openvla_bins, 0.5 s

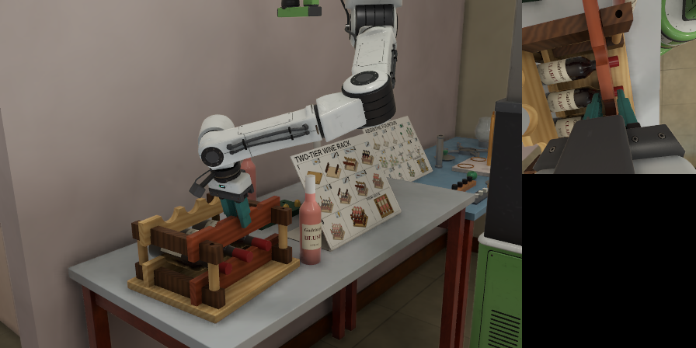R -52 107 1264, 19 85 48, 80 15 -58, 30. Base. Camera 619, -3 -96 -27

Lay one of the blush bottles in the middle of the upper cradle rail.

128 120 126 128 128 128 81 128 128 128
